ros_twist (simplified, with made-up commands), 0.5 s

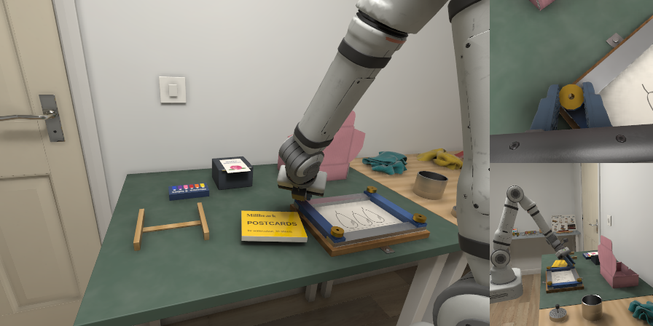R 508 -91 58, 47 -49 -73, -72 -69 0, 25. Camera 28 327 376, 84 -41 -35, -43 -90 4

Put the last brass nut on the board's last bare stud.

twist: {linear: {x: 0.000, y: 0.000, z: 0.000}, angular: {x: 0.00, y: 0.00, z: 0.00}}
gripper: {position: 0.040}
